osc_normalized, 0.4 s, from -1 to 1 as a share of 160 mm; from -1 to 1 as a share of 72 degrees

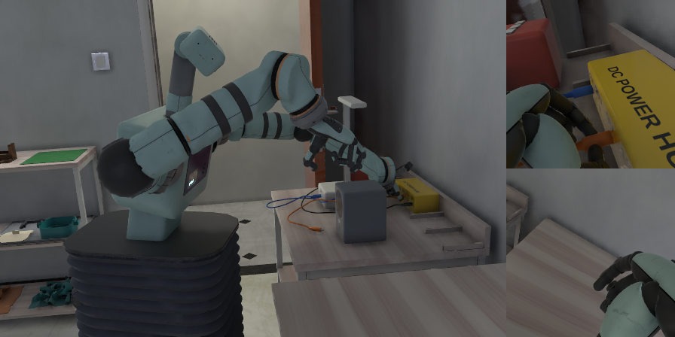R 507 -333 331, -13 24 -96, 98 14 -10, 37, tips 13 5 95, 13 74 96, 5 37 62. L 665 421 22, 53 24 -81, 42 -91 0, 2, tips 13 -27 90, 16 -44 92, 5 -37 53. Base. Camera 568 -1200 574, -23 94 -26, 97 22 -6

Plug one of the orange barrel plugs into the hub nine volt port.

[0.003, 0.003, -0.001, 0.000, 0.000, 0.000, 0.07, 0.000, 0.000, 0.000, 0.000, 0.000, 0.000, 0.000, 0.000, 0.000, -0.018, 0.000, -0.006, 0.000, 0.000, -0.031, 1.00, -0.004, 0.011, 0.008, -0.004, -0.009, 0.011, 0.000, 0.000, 0.000, 0.000, 0.000, 0.000]
